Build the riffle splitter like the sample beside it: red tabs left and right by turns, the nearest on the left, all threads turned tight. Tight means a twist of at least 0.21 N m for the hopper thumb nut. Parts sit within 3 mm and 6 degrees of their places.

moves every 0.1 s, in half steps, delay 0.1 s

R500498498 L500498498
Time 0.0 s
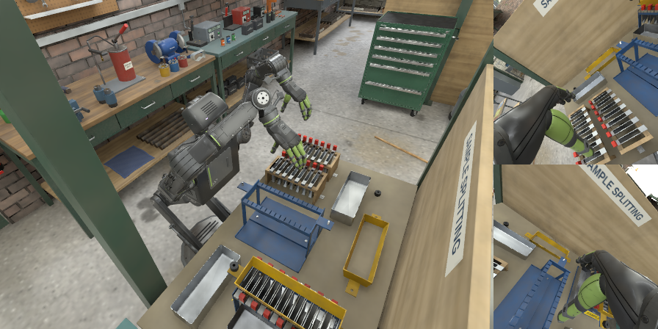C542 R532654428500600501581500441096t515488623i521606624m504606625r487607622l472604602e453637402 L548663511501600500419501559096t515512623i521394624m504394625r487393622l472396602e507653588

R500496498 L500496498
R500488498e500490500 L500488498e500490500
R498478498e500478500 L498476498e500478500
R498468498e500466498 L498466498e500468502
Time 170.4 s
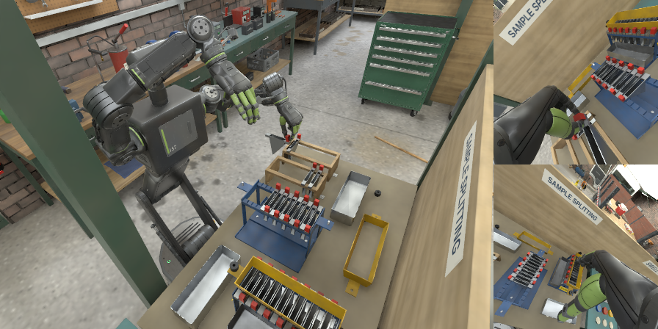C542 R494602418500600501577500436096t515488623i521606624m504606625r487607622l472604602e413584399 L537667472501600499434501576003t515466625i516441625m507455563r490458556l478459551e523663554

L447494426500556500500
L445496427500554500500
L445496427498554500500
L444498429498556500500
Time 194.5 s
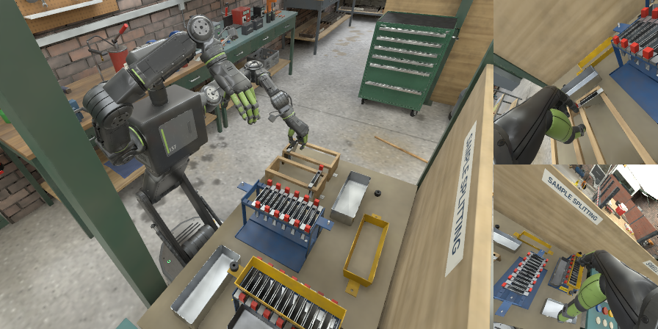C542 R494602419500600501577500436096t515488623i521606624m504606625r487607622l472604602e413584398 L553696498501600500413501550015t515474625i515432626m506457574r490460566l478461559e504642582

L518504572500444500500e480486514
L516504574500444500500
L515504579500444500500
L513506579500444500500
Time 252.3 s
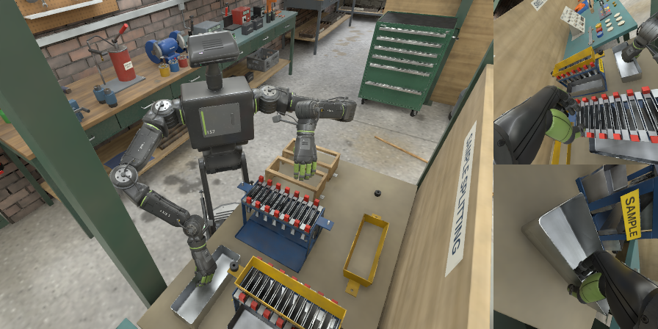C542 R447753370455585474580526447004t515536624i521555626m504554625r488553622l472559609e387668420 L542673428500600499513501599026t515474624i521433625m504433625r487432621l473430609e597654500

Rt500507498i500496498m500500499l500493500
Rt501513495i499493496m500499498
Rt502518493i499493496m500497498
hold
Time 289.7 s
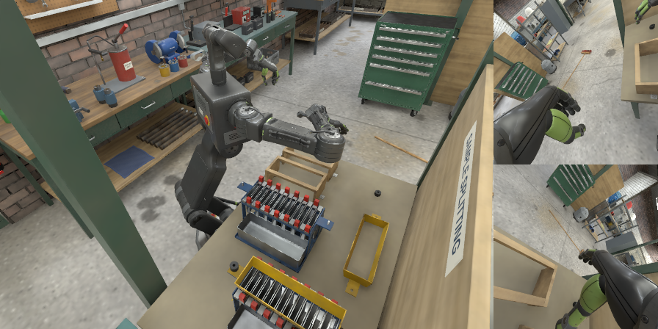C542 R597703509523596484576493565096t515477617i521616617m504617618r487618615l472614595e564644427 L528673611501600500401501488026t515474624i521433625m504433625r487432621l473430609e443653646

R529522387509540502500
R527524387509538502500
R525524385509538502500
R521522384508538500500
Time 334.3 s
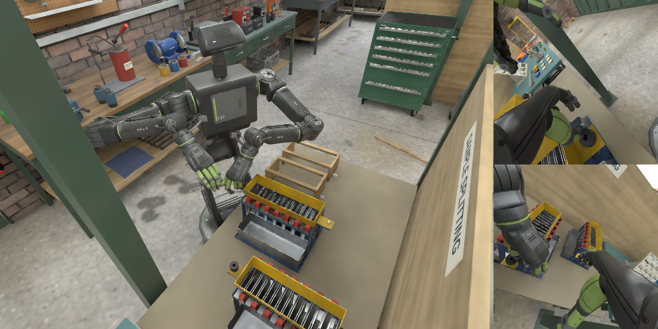C542 R459673425500600500572500431096t515478617i521616618m504617619r488617615l472614595e366638452 L482704443501600499569500572033t512472623i524424625m506423625r490460566l478461560e565672497

L500500522t508506501
L506500519t504509502
L511500516t500511502
L513502514t497513502
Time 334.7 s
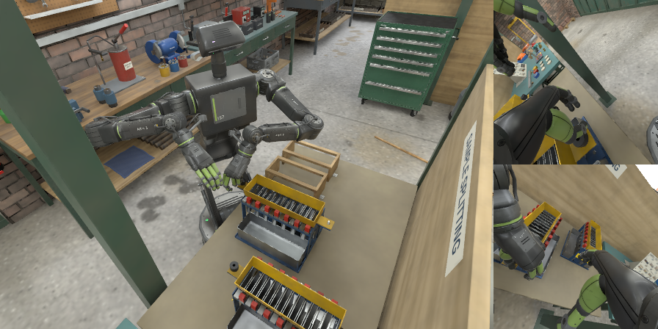C542 R459673426500600500572500431096t515478617i521616618m504617619r488617615l472614595e367638452 L481704447500600499569500572033t522472623i524424625m506423625r490460566l478461560e565672498

L516502509t495513501
L520500506t493512501
L520498500t492509500
L519498494t490507500
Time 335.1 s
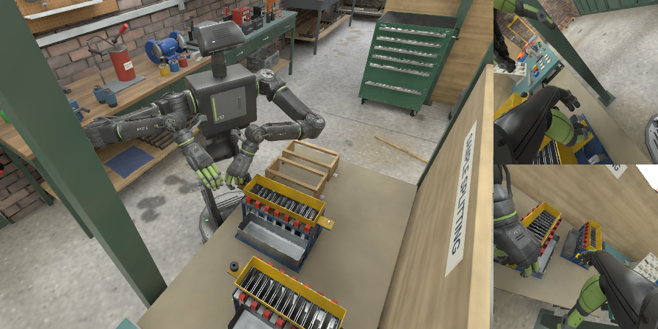C542 R459673426500600500572500431096t515478617i521616618m504617619r488617615l472614595e367638451 L484704449501600499569500572046t522484625i524424625m506423625r490460566l478461560e567672500

L515498491t490503500
L510498488t491499500
L504498487t495496500
L500498488t497494499
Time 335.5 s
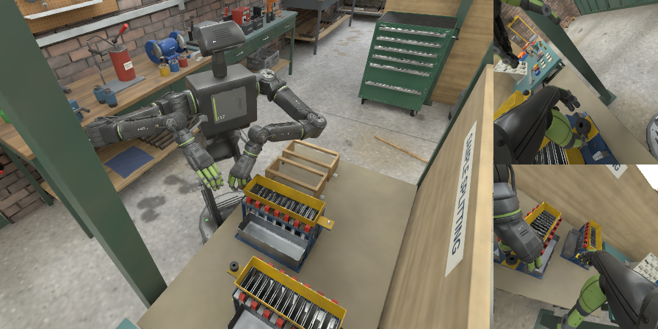C542 R459673426500600500572500431096t515478617i521616618m504617619r488617615l472614595e367638452 L487705446501600499569500572052t512491625i524424625m506423625r490460566l478461560e569672501

L494498491t500493499
L490496492t502492499
L487496494t504490500
L484496499t506489500
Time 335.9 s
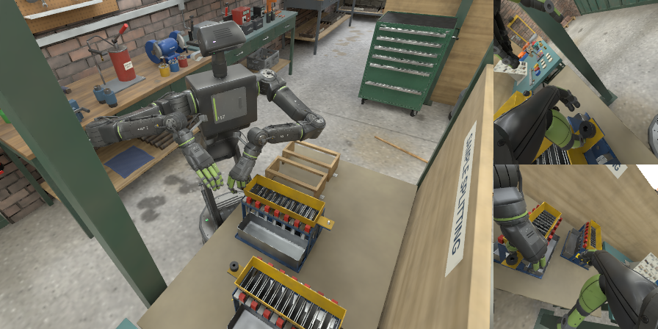C542 R459673426500600500572500431096t515478617i521616618m504617619r488617615l472614595e367638452 L486705444501600499569500572051t508490624i524424625m506423625r490460566l478461560e567672499

L481496506t508488500
L478498510t511488500
L479498516t513488500
L482498524t515491500
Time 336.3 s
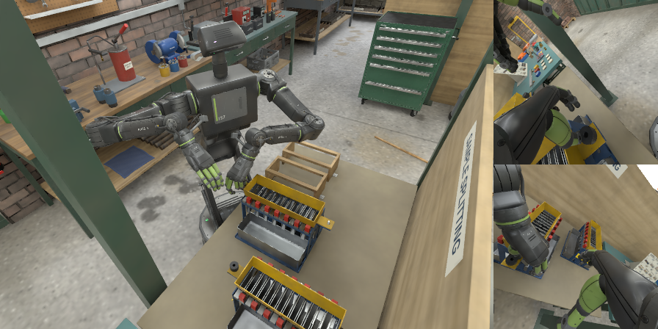C542 R460673425500600500572500431096t515478617i521616618m504617619r488617615l472614595e366638452 L484705443501600499569500572043t505482623i524424625m506423625r490460566l478461560e565672498

L489498527t518495501
L493498530t519502502
L506502523t512509502
L515502515t505509501
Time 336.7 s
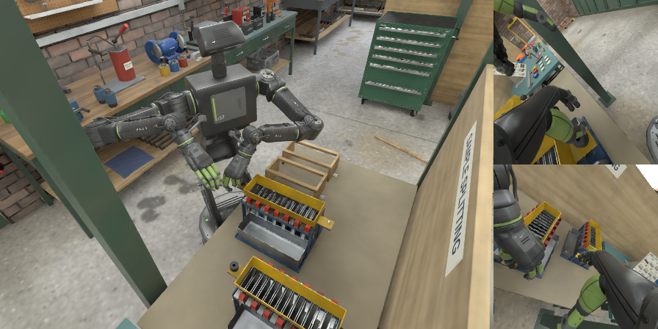C542 R459673426500600500572500431096t515478617i521616618m504617619r488617615l472614595e366638452 L481704447501600499570500572035t523473624i524424625m506423625r490460566l478461560e565672498

L518500507t496508501
L515498503t491505500
L514498501t491504500
L516498497t490504500
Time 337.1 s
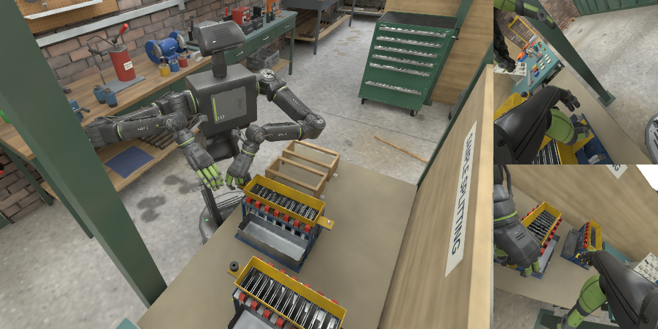C542 R459673426500600500572500431096t515478617i521616618m504617619r488617615l472614595e367638452 L484705449500600499569500572043t524481624i524424625m506423625r490460566l478461560e567673500

L515498491t488502500
L513498485t487499499
L507498482t487496499
L501498482t490492499
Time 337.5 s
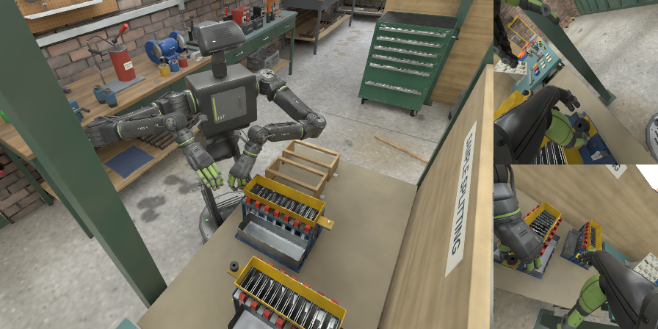C542 R459673426500600500572500431096t515478617i521616618m504617619r488617615l472614595e367638452 L487705447501600499569500573051t515490624i524424625m506423625r490460566l478461560e569673501

L493498487t495491499
L488496492t500491499
L485496497t503494500
L484496501t506494500
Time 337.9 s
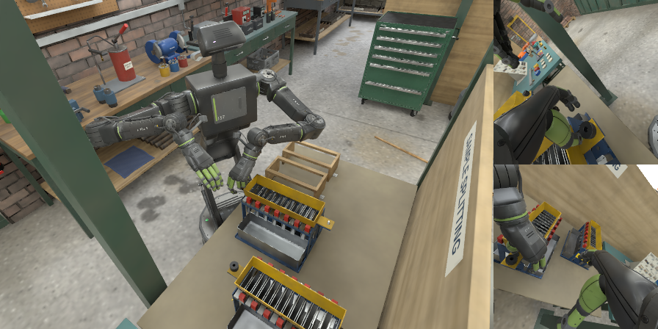C542 R459673425500600500572500431096t515478617i521616618m504617619r488617615l472614595e367638452 L486705444501600499569500572046t505484623i524424625m506423625r490460566l478461560e567672499

L483496505t508494501
L484498511t510495501
L483498517t513496501
L484500521t516498501
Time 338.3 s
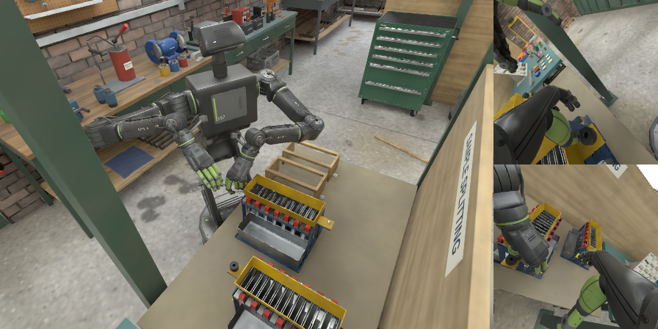C542 R460673425500600500572500431096t515478617i521616618m504617619r488617615l472614595e367638452 L484705443501600499569500572041t504479623i524424625m506423625r490460566l478461560e565672498

L489500527t518501501
L497502529t517508502
L509504525t512513502
L517502517t505514502
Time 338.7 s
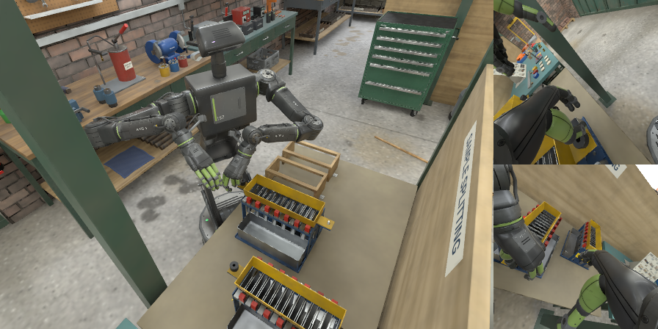C542 R459673426500600500572500431096t515478617i521616618m504617619r488617615l472614595e366638452 L481704447501600499570500572036t522474623i524424625m506423625r490460566l478461560e565673498

L518500509t499509501
L515500503t493503500
L512498500t491499500
L512498498
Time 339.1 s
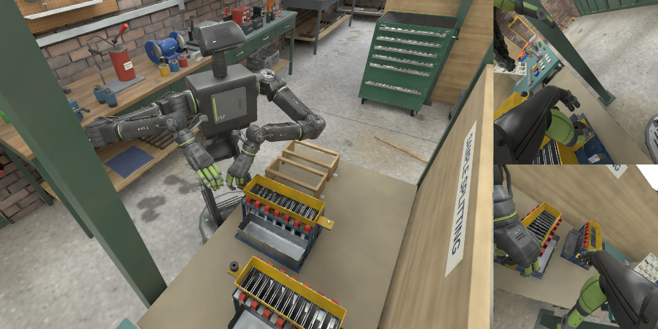C542 R459673426500600500572500431096t515478617i521616618m504617619r488617615l472614595e367638452 L485705449500600499569500572046t524485625i524424625m506423625r490460566l478461560e568673500

Lt490497499
L507498497t489496499
Lt489495499
Lt490493499
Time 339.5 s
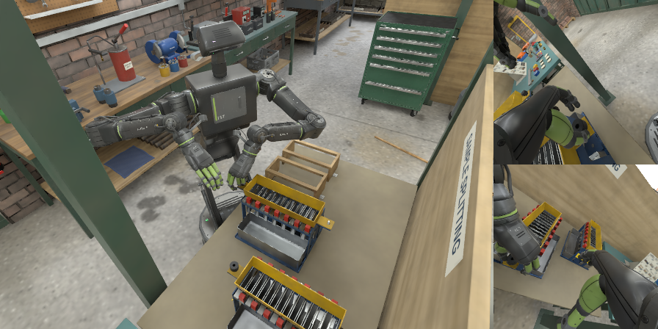C542 R459673426500600500572500431096t515478617i521616618m504617619r488617615l472614595e367638452 L486705449500600499569500572049t517487624i524424625m506423625r490460566l478461560e568673501

Lt493491499
Lt495490499
Lt498489499
Lt499489499
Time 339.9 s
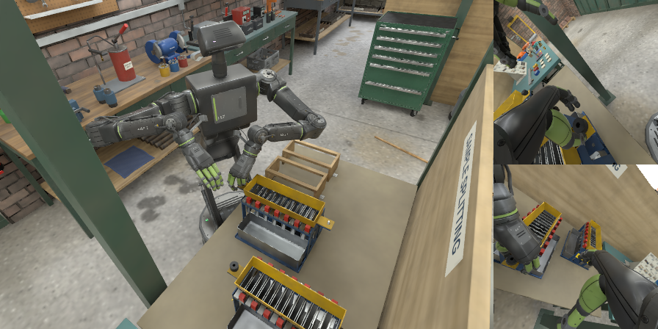C542 R459673426500600500572500431096t515478617i521616618m504617619r488617615l472614595e367638452 L486705448501600500569500572049t510487624i524424625m506423625r490460566l478461560e569673501

Lt501488499
L500496498t502487499
L503494495
L502494489t503486499
L501496486t502486498
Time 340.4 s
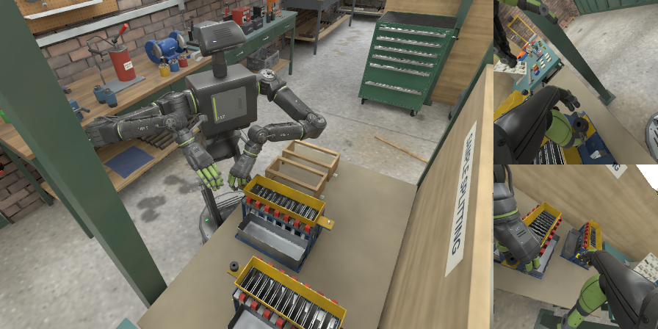C542 R459673426500600500572500431096t515478617i521616618m504617619r488617615l472614595e367638452 L487705448501600500569500572048t512486624i524424625m506423625r490460566l478461560e569673501

L497496484t503485498
L491496485t503485498
L484496489t505486498
L479496496t507488499
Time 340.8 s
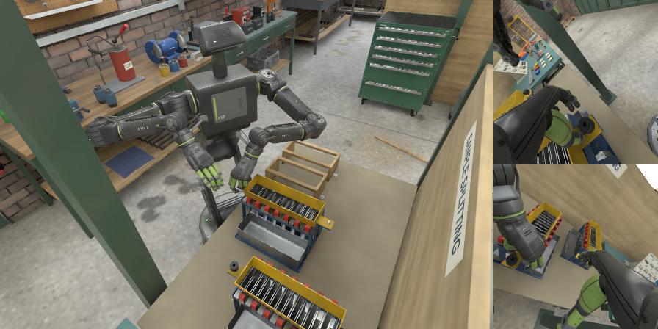C542 R460673426500600500572500431096t515478617i521616618m504617619r488617615l472614595e367638452 L488705445501600499569500572044t510482624i524424625m506423625r490460566l478461560e568673500

L478496502
L481496506t508498501
L484496511t508502501e492492491
L488498514t507507501
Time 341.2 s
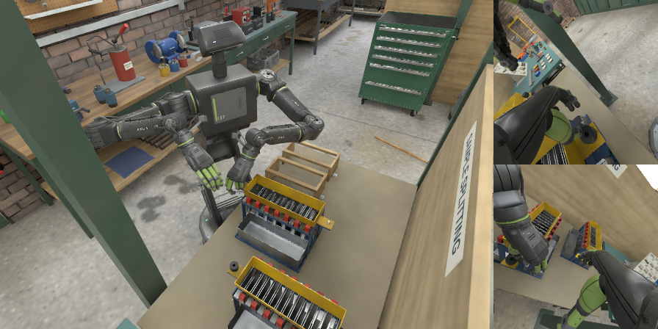C542 R459673425500600500572500431096t515478617i521616618m504617619r488617615l472614595e366638452 L484705443501600499569500572032t513470623i524424625m506423625r490460566l478461560e565673498

L493500518t505510502
L496500521t504512502
L502502520t502514502
L510502519t500515501
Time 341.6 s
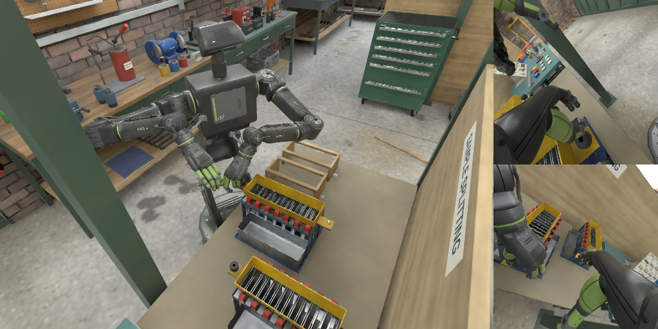C542 R459673426500600500572500431096t515478617i521616618m504617619r488617615l472614595e367638452 L481704446500600499569501572034t519472623i524424625m506423625r490460566l478461560e565672498

L515502515t497515501
L518502511t494513501
L518500507t493510500
L518498501t492505500
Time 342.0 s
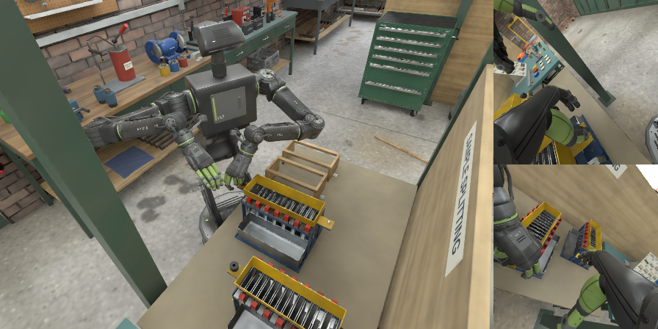C542 R459673426500600500572500431096t515478617i521616618m504617619r488617615l472614595e367638451 L483705449500600499569500572047t522486625i524424625m506423625r490460566l478461560e567672500

L516498497t493501499
L511498494t495497500
L506498491t499494500
L504498489t501493500
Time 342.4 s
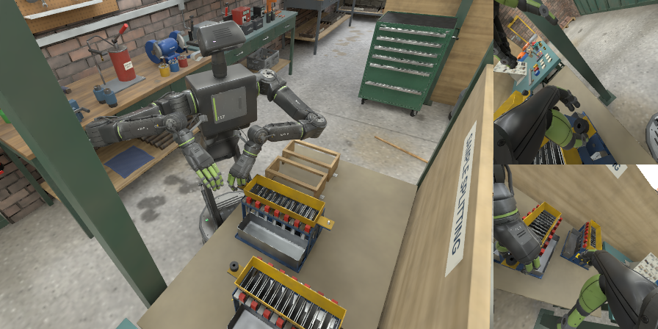C542 R459673426500600500572500431096t515478617i521616618m504617619r488617615l472614595e367638452 L486705448501600499569500572052t513490624i524424625m506423625r490460566l478461560e569672501

L502498487t501491500
L495496487t501489500
L490496490t501488499
L484496493t502486499
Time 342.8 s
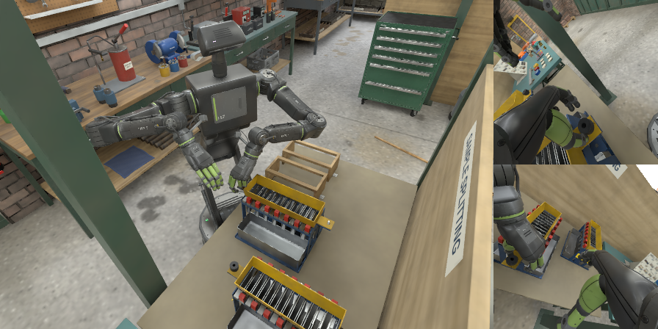C542 R459673426500600500572500431096t515478617i521616618m504617619r488617615l472614595e367638452 L487705445501600499569500572052t513490625i524424625m506423625r490460566l478461560e568672500

L479496498t505486499
L476496504t507486499
L476496511t510486499
L477496517t513489500
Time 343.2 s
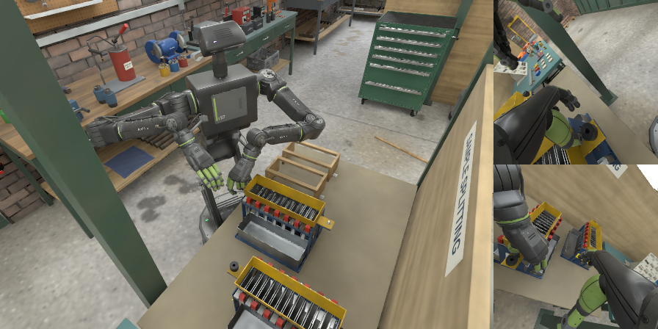C542 R460673425500600500572500431096t515478617i521616618m504617619r488617615l472614595e367638452 L485705443501600499569500572045t507484623i524424625m506423625r490460566l478461560e566672498

L482498524t514496500
L493500526t513504501
L502502524t508509502
L509502517t503510502
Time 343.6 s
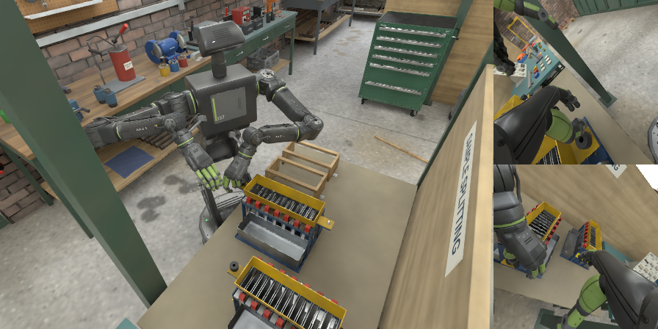C542 R459673426500600500572500431096t515478617i521616618m504617619r488617615l472614595e366638452 L481705446501600499570500572031t519470622i524424625m506423625r490460566l478461560e565672498

L512500512t499511502
L514500510t496510501
L516500507t495510501
L517498503t493509501
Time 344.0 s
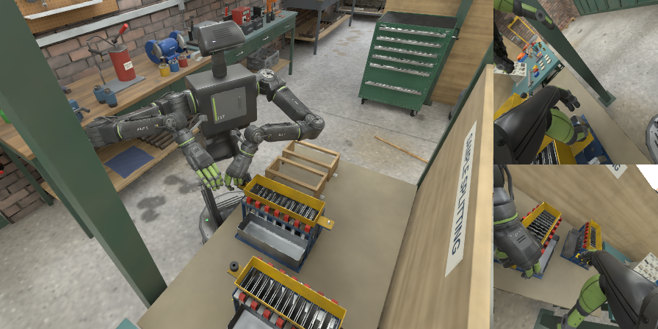C542 R459673426500600500572500431096t515478617i521616618m504617619r488617615l472614595e367638452 L483705448500600499569500572040t524478624i524424625m506423625r490460566l478461560e567673499

L518498497t491507500
L515498491t490503500
L512498488t489500500
L506498487t491497500
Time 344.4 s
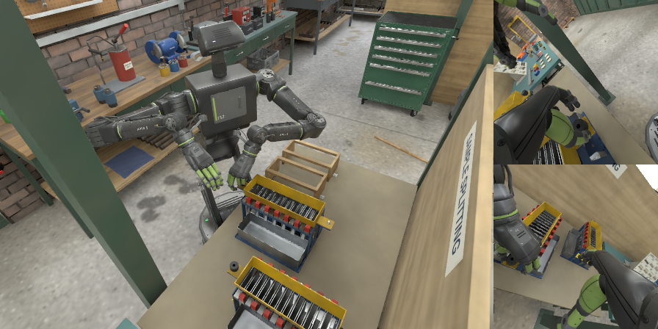C542 R459673426500600500572500431096t515478617i521616618m504617619r488617615l472614595e367638452 L486705448500600499569500572050t520489625i524424625m506423625r490460566l478461560e569673501

L499498486t493494499
L493496487t497493499
L490496490t500492499
L487496494t502491499
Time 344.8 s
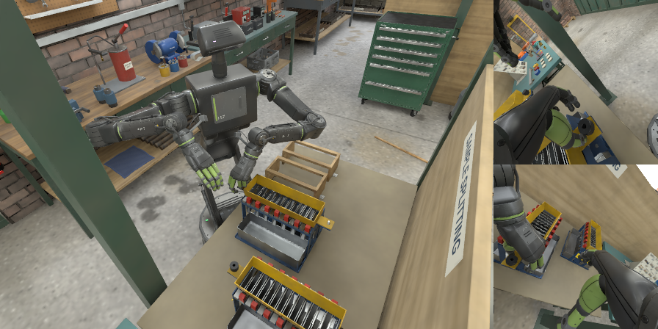C542 R459673426500600500572500431096t515478617i521616618m504617619r488617615l472614595e367638452 L487705445501600499569500572051t510489624i524424625m506423625r490460566l478461560e568672500

L484496499t504491500
L480496504t507490500
L479496508t509488500
L478494514t512486500
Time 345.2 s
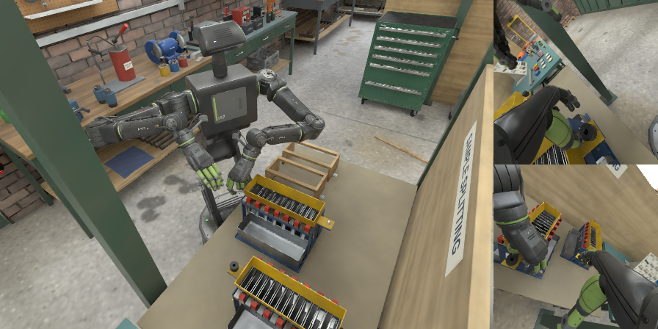C542 R460673426500600500572500431096t515478617i521616618m504617619r488617615l472614595e367638452 L485705443501600499569500572051t505489624i524424625m506423625r490460566l478461560e566672498

L479494518t515485500
L479496520t518484500
L480496524t521483500
L483496528t524483500
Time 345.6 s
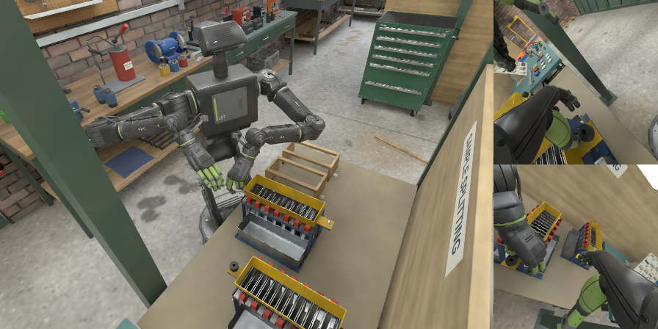C542 R460673425500600500572500431096t515478617i521616618m504617619r488617615l472614595e366638452 L485705444501600499569500572049t502488623i524424625m506423625r490460566l478461560e566672498

L487496529t527483499
L491496526t529485499
L492496524t531487498
L492496520t531490498
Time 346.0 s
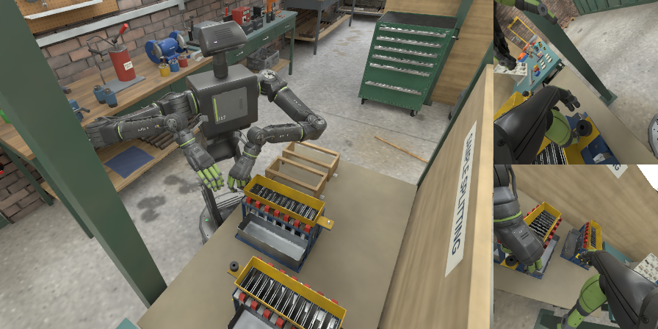C542 R460673425500600500572500431096t515478617i521616618m504617619r488617615l472614595e366638452 L486705446501600498570500572040t503478623i524424625m506423625r490460566l478461560e568673500

L493496516t530492498
L492496510t529494498
L488496502
L488498492t517487497
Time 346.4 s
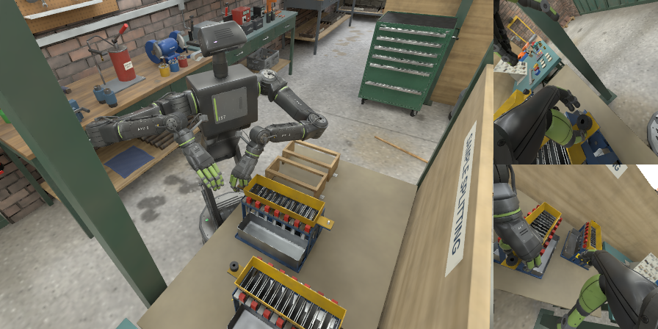C542 R460673426500600500572500431096t515478617i521616618m504617619r488617615l472614595e366638452 L489705447501600499570500572046t519484624i524424625m506423625r490460566l478461560e569672501

L493498483
L494498481t499493499
L495498485t493495500
L494498491t489497501
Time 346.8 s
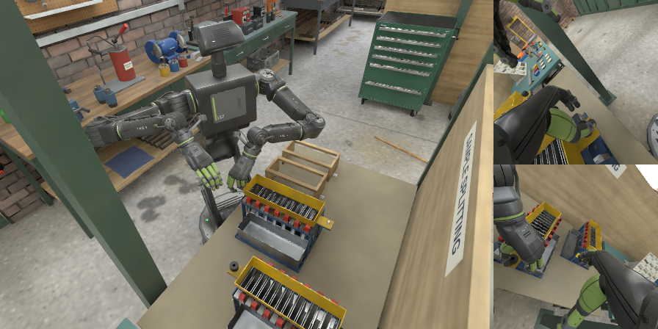C542 R459673426500600500572500431096t515478617i521616618m504617619r488617615l472614595e366638452 L486705445501600500569500572038t540477622i524424625m506423625r490460566l478461560e567673500

L493500495t488500502
L491500498t488502502
L493500503t488505502
L493502507t487506502
